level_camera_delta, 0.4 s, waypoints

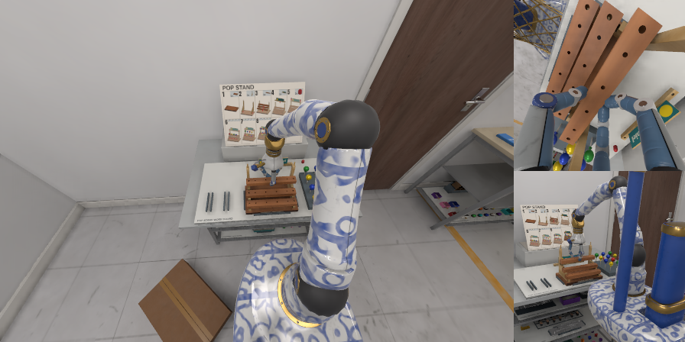R 64 614 472, 0 100 -8, -7 8 99, 22, tips 0 -28 146, 7 13 141, -8 13 141. Base. Camera 738, 0 77 64, 100 0 0

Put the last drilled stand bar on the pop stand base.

R498506499498501500485t500520492i494487494m506488494 B500500500
